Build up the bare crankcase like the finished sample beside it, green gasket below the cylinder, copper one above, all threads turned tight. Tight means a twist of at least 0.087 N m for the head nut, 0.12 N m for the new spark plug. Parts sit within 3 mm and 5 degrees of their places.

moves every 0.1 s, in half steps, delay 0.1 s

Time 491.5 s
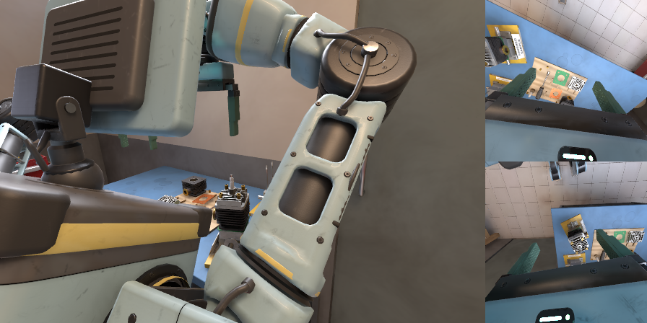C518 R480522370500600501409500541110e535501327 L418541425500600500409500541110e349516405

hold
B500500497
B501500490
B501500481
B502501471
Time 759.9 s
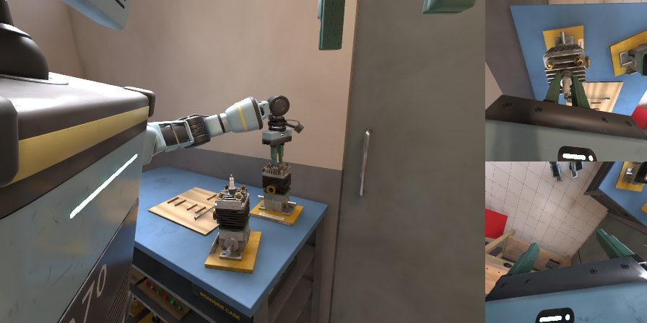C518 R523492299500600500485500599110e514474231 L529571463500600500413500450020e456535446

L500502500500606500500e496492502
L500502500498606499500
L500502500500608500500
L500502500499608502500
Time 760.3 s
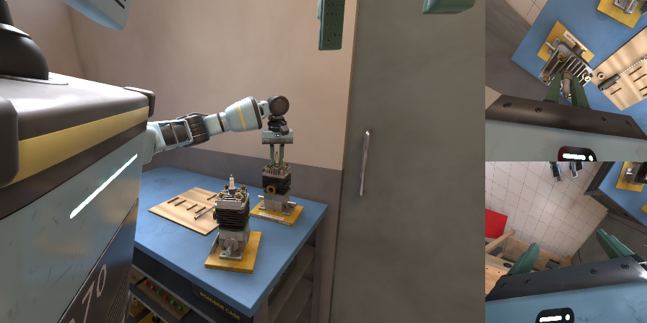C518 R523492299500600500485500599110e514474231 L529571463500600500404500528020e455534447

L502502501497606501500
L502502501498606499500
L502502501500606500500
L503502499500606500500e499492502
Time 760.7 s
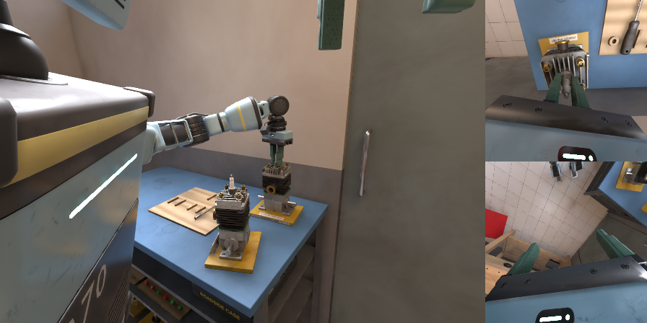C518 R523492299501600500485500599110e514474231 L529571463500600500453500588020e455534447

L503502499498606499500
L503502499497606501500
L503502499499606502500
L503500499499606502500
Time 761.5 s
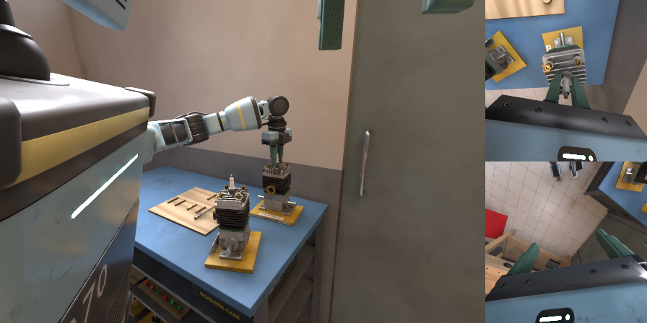C518 R523492299501600500485500599110e514474232 L529571463500600500584500554020e455533447

L501500498500608500500
L501500498497608501500
L501500498497606501500
L501500498500606500500
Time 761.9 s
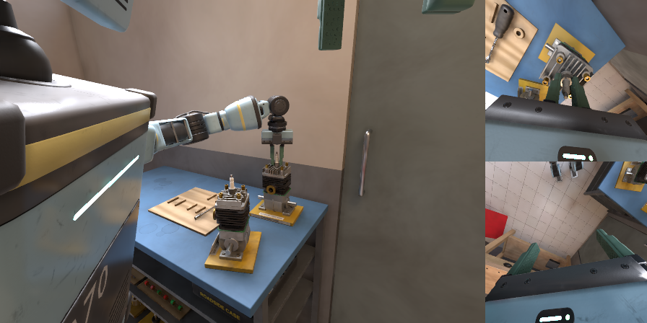C518 R523492299501600500485500599110e514475232 L529571463500600500594500467020e455532447

L501500498500606500500
L499500497498606499500
L499500497498598499500e497494501
L499500497499562502500
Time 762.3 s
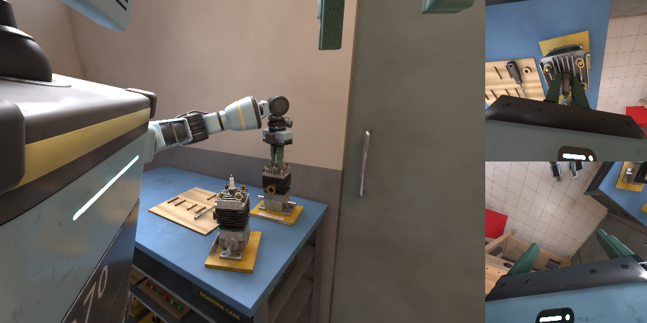C518 R523492299500600500485500599110e514475232 L529571463500600500551500414020e455532447

L499500497499522502500
hold
hold
L498500499499500502510
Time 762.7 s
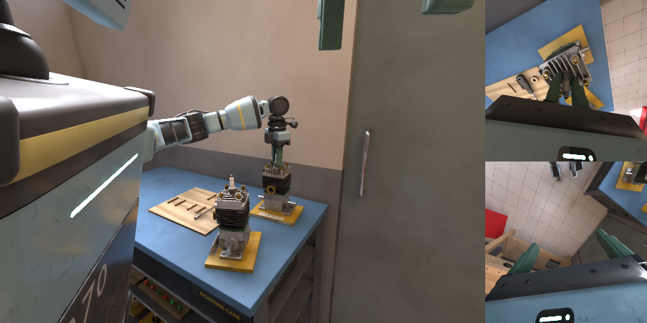C518 R523492299500600500485500599110e514474231 L529571463500600500535500406020e454531447

L498500499500500500509
hold
L500500500
L500500500499492502500
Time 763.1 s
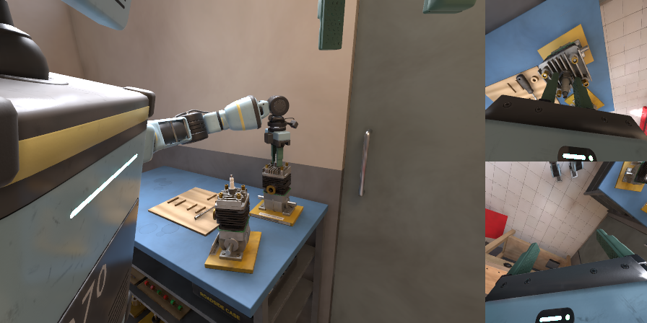C518 R523492299501600500485500599110e514474231 L529571463500600500534500406029e454531447

L500500500499454502500
L500500500500414500500
L500500500501396498500
L500500500501394498500
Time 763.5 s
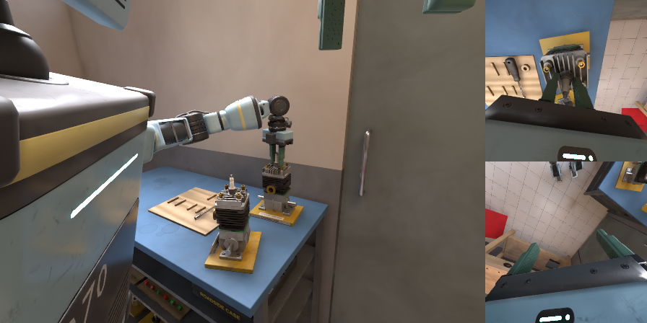C518 R523492299500600500485500599110e514474231 L529571463500600500578500437029e455532447

L500500500500394500500e502496501
L500500500500394500500
L502500501502394501500
L500500500500394500500
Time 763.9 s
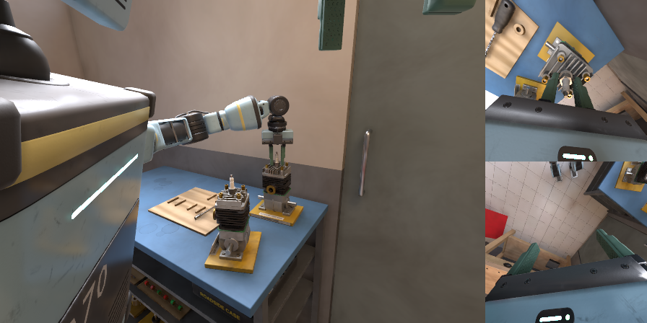C518 R523492299500600500485500599110e514474232 L529571463500600500599500512029e455532447

L500500500500392500500
L500500500500392500500
L500502500500394500500
L500500500502394501500e500498500
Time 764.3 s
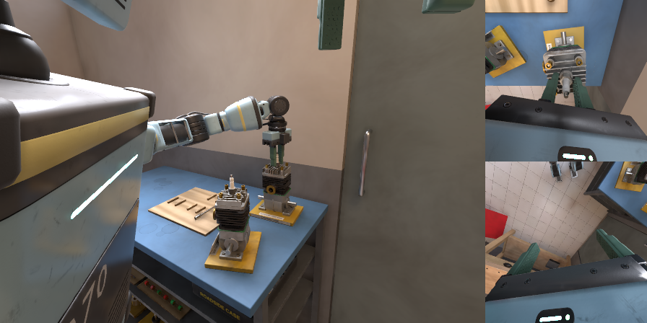C518 R523492299501600500485500599110e514474232 L529571463500600500560500580029e455533447

L500500500502394501500
L500498500500394500500
L500500500500394500500
L500500500500392500500
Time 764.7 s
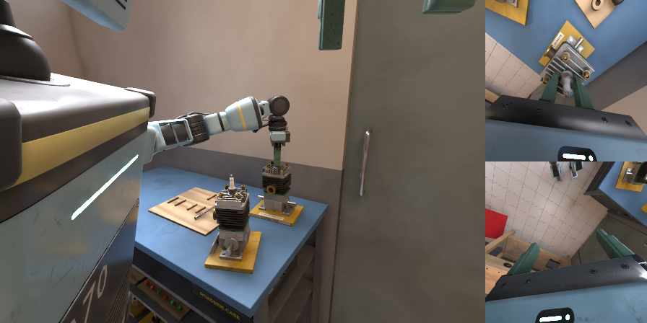C518 R523492299501600500485500599110e514474232 L529571463500600500484500599029e455533447

L500500500501392498500
L500500500500394500500e497496501
L500500500500394500500
L500500500502394501500
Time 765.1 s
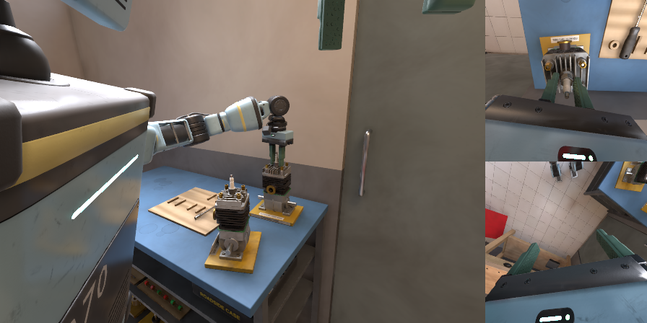C518 R523492299501600500485500599110e514474232 L529571463500600500418500557029e455533447

L500500500502394501500
L500500500500392500500
L500500500501394498500
L500500500501394498500
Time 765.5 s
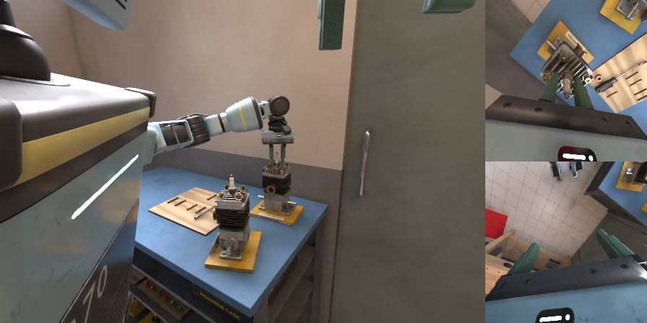C518 R523492299500600500485500599110e514474232 L529571463500600500402500480029e456534446

L500500500500394500500e500498500
L500500500500400500471
L500500500500438500500
L498504499500486500500
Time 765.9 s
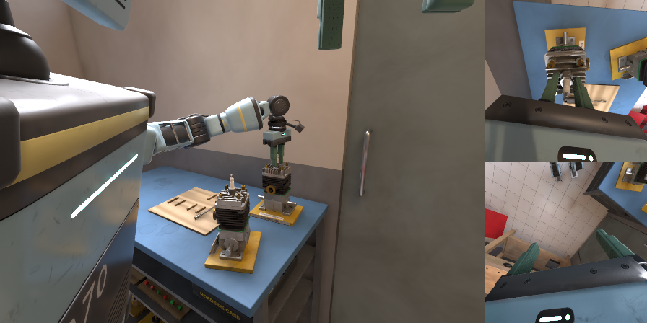C518 R523492299500600500485500599110e514474232 L529571463500600500435500424021e456534446

L500502500500542500500
L500502500500584500500
L500502500500604500500
L500502500500608500500
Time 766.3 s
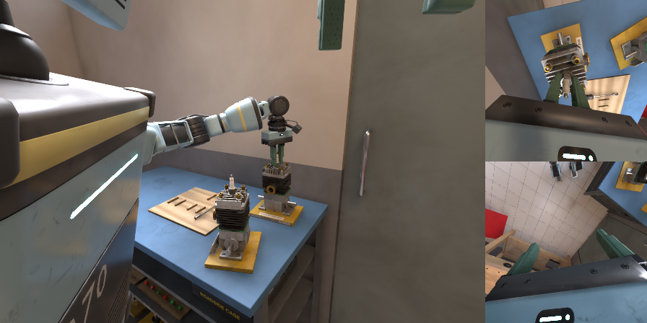C518 R523492299500600500485500599110e514474231 L529571463500600500406500465020e455534446

L500502500500606500500
L500502500499606502500e499492502
L502502501499606502500
L502502501500606500500
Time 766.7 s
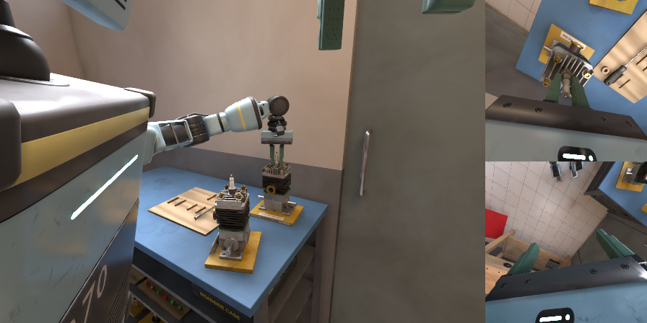C518 R523492299500600500485500599110e514475232 L529571463500600500410500543020e455533447

L502502501500606500500
L502502501500606500500
L502502501500606500500
L503502499499606502500
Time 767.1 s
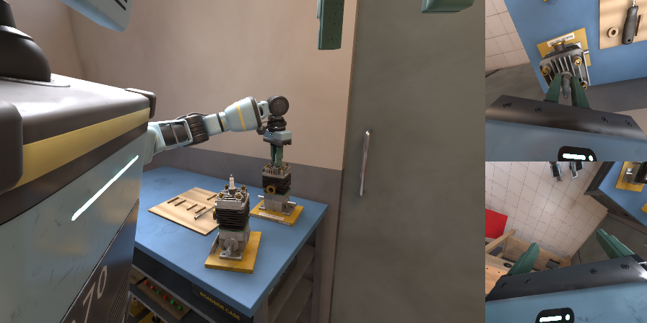C518 R523492299501600500485500599110e514475232 L528571463500600500468500595020e455533447

L503502499499606502500e500492500
L503502499497606501500
L503502499497606501500
L503502499498608499500
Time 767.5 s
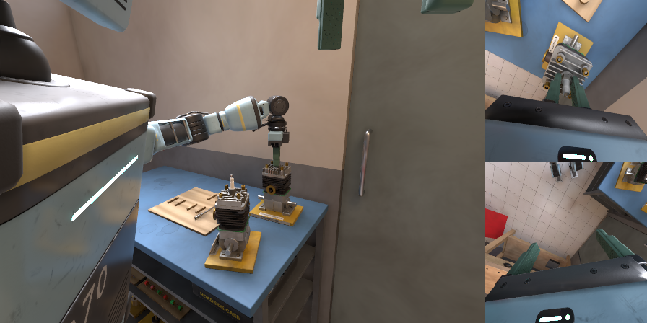C518 R523492299501600500485500599110e514475232 L528571463500600500545500589020e455532447

L504502498498608499500
L502502497499606502500
L502502497499606502500
L502502497497606501500
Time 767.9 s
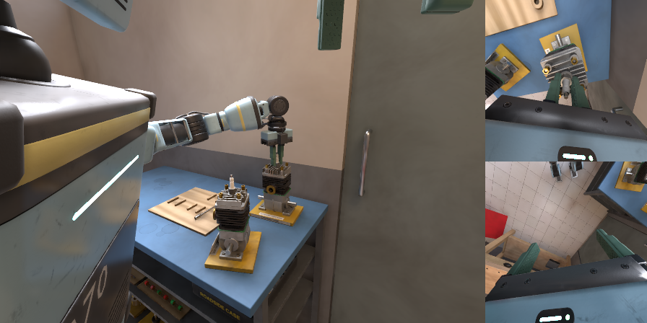C518 R523492299501600500485500599110e514475232 L529571463500600500596500529020e455532447

L502502497497608501500e500492500
L502502497499608502500
L500502496499606502500
L499502497499606502500
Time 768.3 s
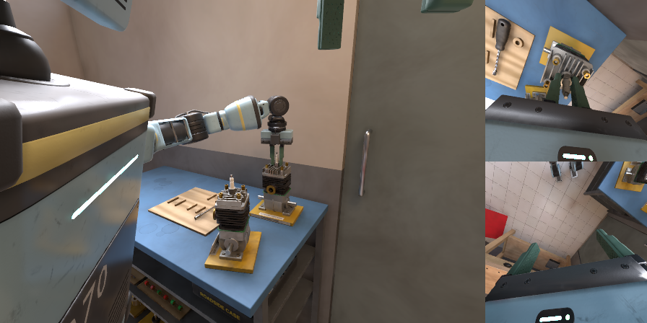C518 R523492299501600500485500599110e514474232 L529571463500600500588500452020e454531447

L499502497499606502500
L499502497499598502500
L499502497499562502500
L499500497499524502500
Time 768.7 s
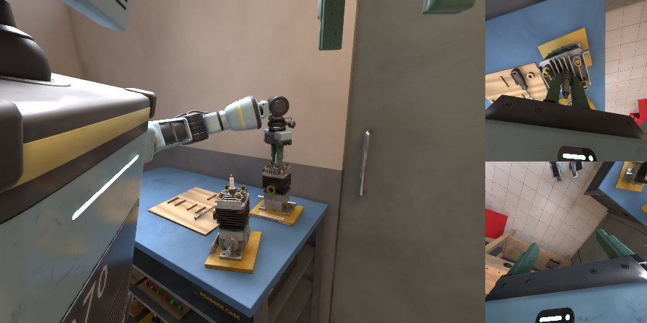C518 R523492299500600500485500599110e514474232 L529571463501600500539500408020e454532447

hold
hold
L498500499499498502510
L498500499499498502509
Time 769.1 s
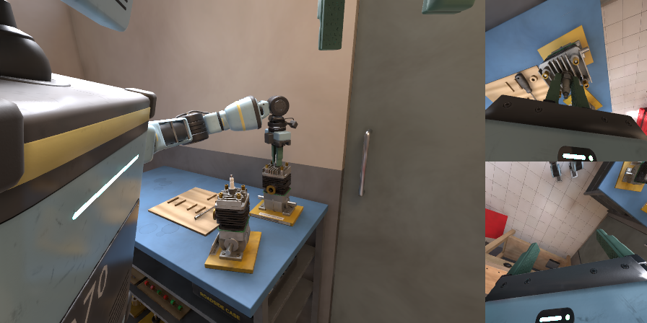C518 R523492299501600500485500599110e514474232 L529571463500600500537500407022e455532447

hold
hold
L500502500500492500500
L500502500500456500500
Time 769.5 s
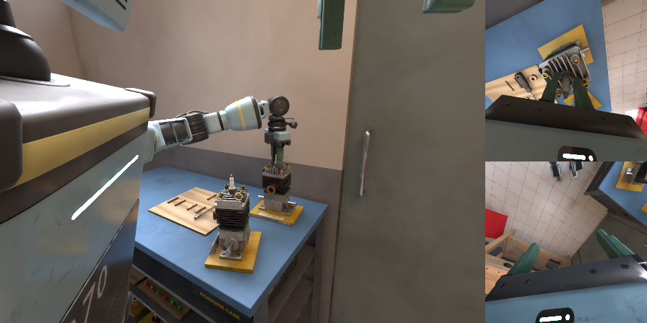C518 R523492299501600500485500599110e514474232 L529571463500600500540500408029e455532447

L500500500500416500500
L500500500500396500500e500496500
L500500500502394501500
L500498500502394501500
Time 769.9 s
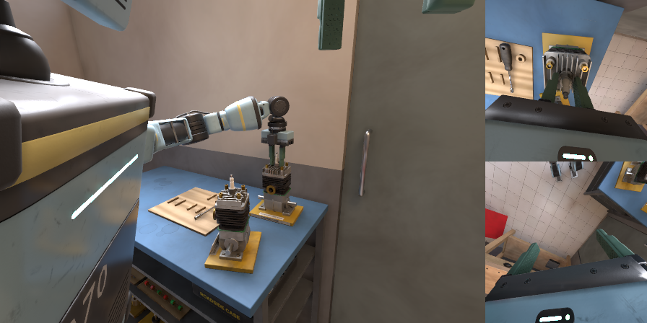C518 R523492299501600500485500599110e514474232 L529571463500600500590500456029e455531447

L501502498500394500500
L500500500501394498500
L500500500502394501500
L500500500500392500500e500498500
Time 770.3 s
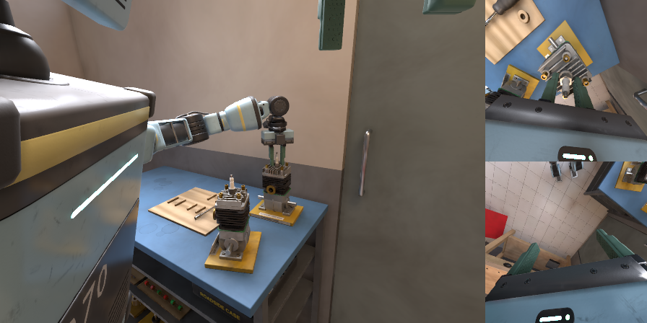C518 R523492299500600500485500599110e514474231 L529571463500600500594500534029e455533447

L500500500500392500500
L500498500500394500500
L501502498500394500500
L500500500502394501500
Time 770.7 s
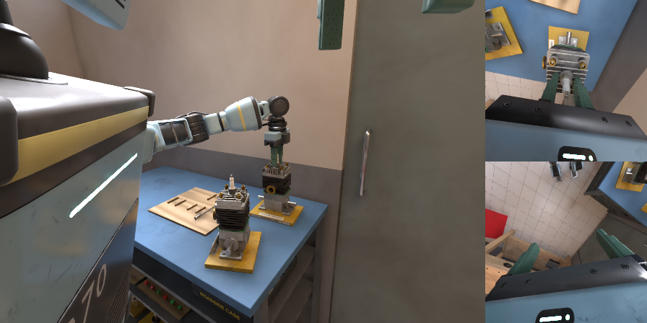C518 R523492299500600500485500599110e514474231 L529571463500600500540500592029e455533447

L500500500502394501500e497496501
L500500500500394500500
L499500502500392500500
L500500500500392500500
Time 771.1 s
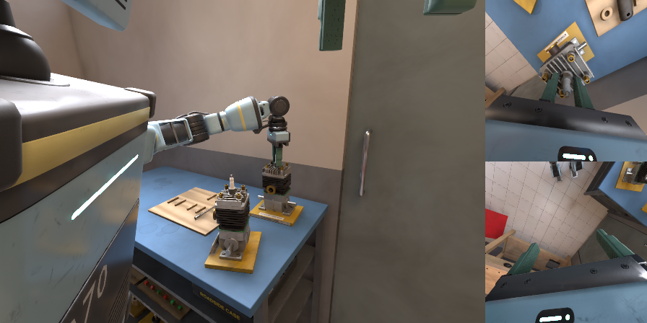C518 R523492299501600500485500599110e514474232 L529571463500600500462500592029e455533447

L500500500500394500500
L500500500500394500500
L500500500502392501500
L500500500502394501500
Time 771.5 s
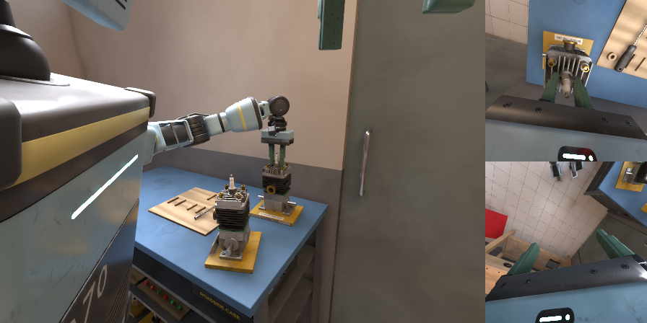C518 R523492299501600500485500599110e514474232 L529571463500600500411500546029e455534447

L500500500501394498500e499498502
L500500500501394498500
L500500500500394500500
L500500500500394500500
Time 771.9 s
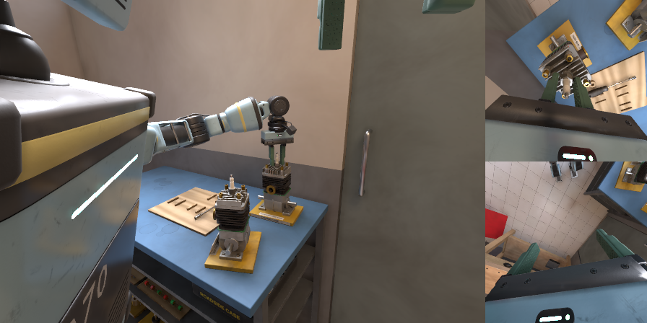C518 R523492299501600500485500599110e514474232 L529571463500600500409500459029e456534446

L500500500502400501471
L500502500502438501500
L500502500500486500500
L500502500498542499500
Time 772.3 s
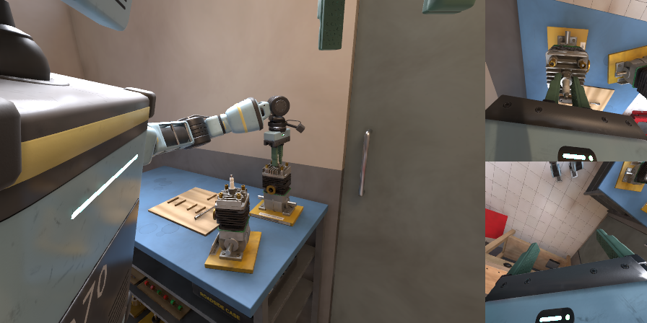C518 R523492299501600500485500599110e514474232 L529571463500600500437500422020e456535446

L500502500498586499500e496492502
L500502500500606500500
L500502500500610500500
L500502500500610500500
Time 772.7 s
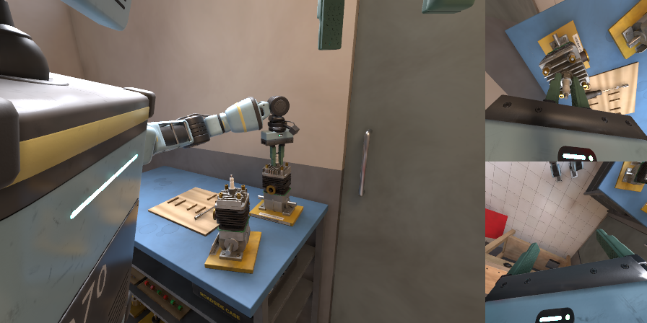C518 R523492299501600500485500599110e514474232 L529571463500600500401500484020e455534447

L500502500500612500500
L500502500497610501500
L502502501497610501500e497492501
L502502501500610500500
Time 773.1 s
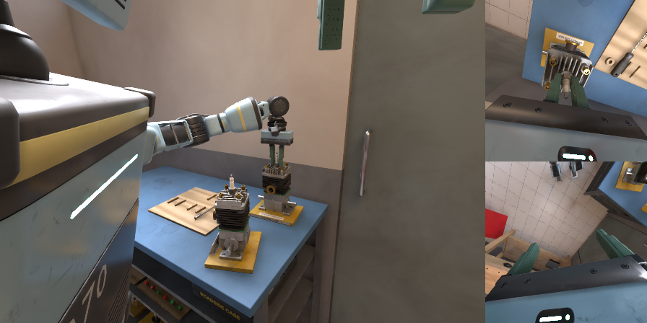C518 R523492299501600500485500599110e514474232 L529571463500600500422500562020e455533447

L502502501500610500500
L503502499497610501500
L503502499497610501500
L503502499500610500500
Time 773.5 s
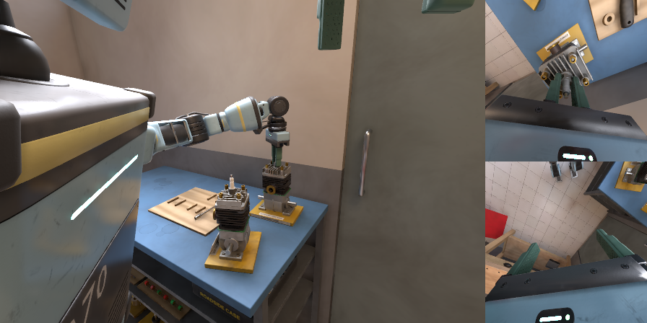C518 R523492299501600500485500599110e514474232 L529571463500600500482500598020e455533447

L503502499498610499500
L503502499497610501500
L503502499500606500500e502492501
L501502498500582500500
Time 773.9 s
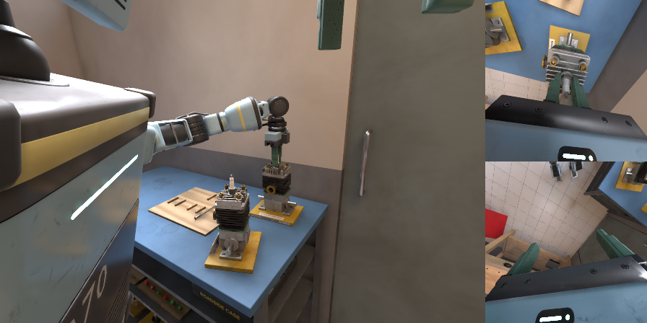C518 R523492299501600500485500599110e514474232 L529571463500600500568500574020e455532447

L501502498499556502500
L501502498499542502500
L501502498500538500500
L501502498500530500500
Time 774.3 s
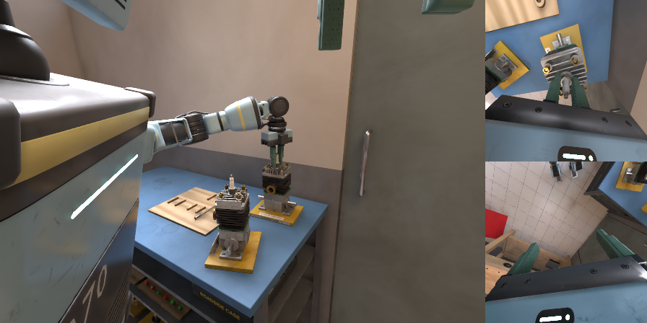C518 R523492299500600500485500599110e514474232 L529572463500600500588500548020e455532447

L501500498499522502500
L502500497499518502500
L501500498500516500500
L501500498500512500500
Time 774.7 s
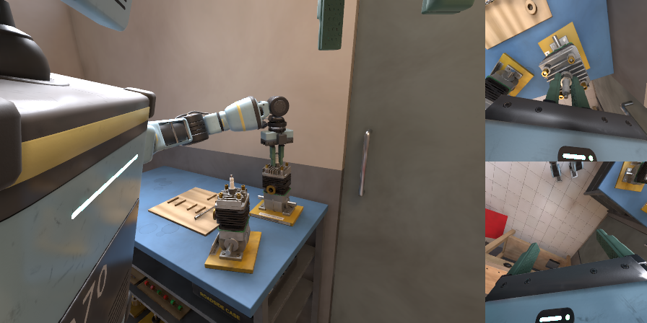C518 R523492299501600500485500599110e514474232 L529572463500600500595500532020e455532447

L501500498500508500500
L501500498500506500500
L501500498500506500500
L501500498500506500500
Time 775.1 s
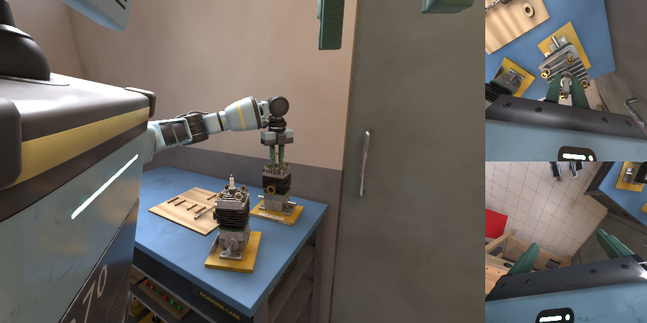C518 R523492299501600500485500599110e514474232 L529572463500600500596500528020e455532447

L501500498500506500500
L501500498500506500500
L501500498500508500500
L501500498500508500500
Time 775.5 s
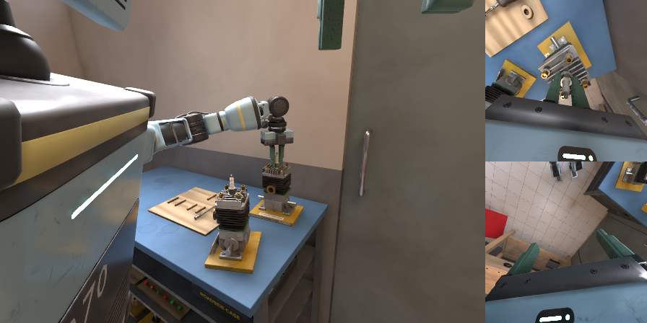C518 R523492299501600500485500599110e514474232 L529572463500600500597500524020e455532447

L501500498500506500500
L500500500500500500500
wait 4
L500500500500500500512
hold
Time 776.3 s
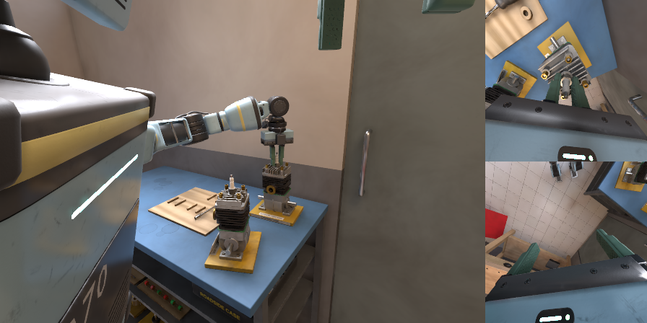C518 R523492299501600500485500599110e514474232 L529572463500600500597500523020e455532447

hold
hold
L500500500
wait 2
L500476500
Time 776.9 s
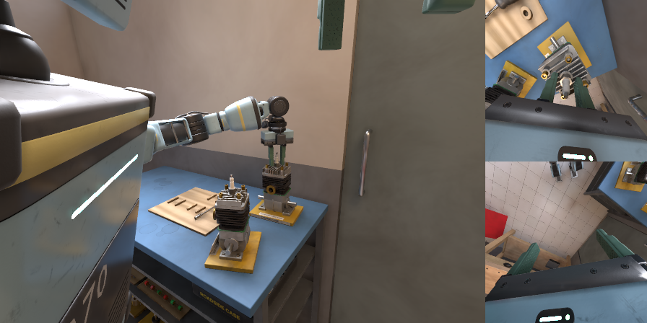C518 R523492299501600500485500599110e514474232 L529571463500600500597500523032e455532447

L500450500500500500540
L499426497500498500540
L496412495500496500540
L483410486500488500540e500466500
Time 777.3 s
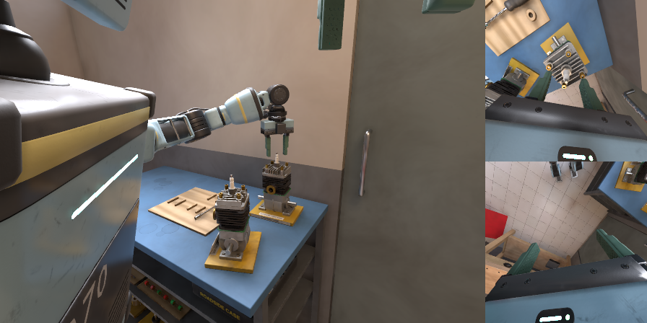C518 R523492299501600500485500599110e514474232 L528557463501600500597499524069e457528446

L469420470500480500540e480460507
L456440461500474500527e461464512
L450462455499468502500e451470513
L448478454499466502500e449482512
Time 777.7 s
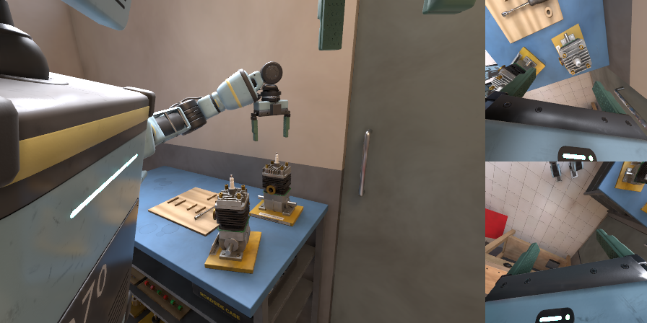C518 R523492299500600500485500599110e514474232 L520543455500600501591499542110e450520448

L451486453498466499500e450492510
L453490457498470499500e457496507
L458496462499474502500e462498506
L469500470499480502500
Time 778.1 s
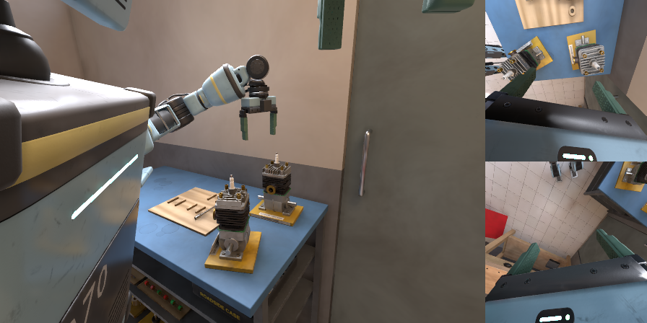C518 R523492299501600500485500599110e514474231 L510540445500600501579499562110e440519450

L480502479497486501500
L490500490498492499500
hold
hold
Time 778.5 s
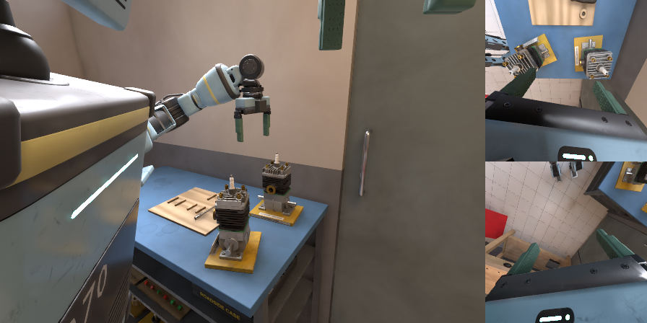C518 R523492299500600500485500599110e514474231 L507541443501600500574499567110e437520450

hold
hold
hold
hold
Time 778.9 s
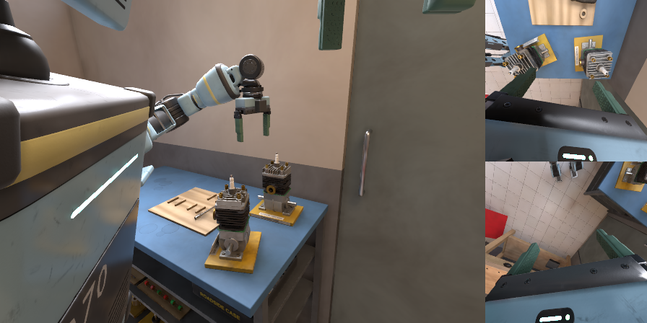C518 R523492299500600500485500599110e514474231 L507541443500600500574500567110e437520450

hold
hold
hold
hold
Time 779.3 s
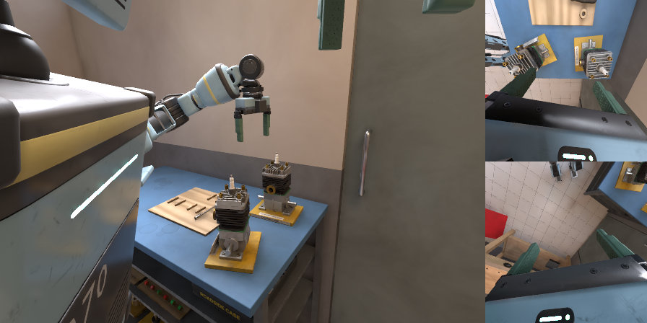C518 R523492299501600500485500599110e514474231 L507541443500600500574500567110e437520450

done
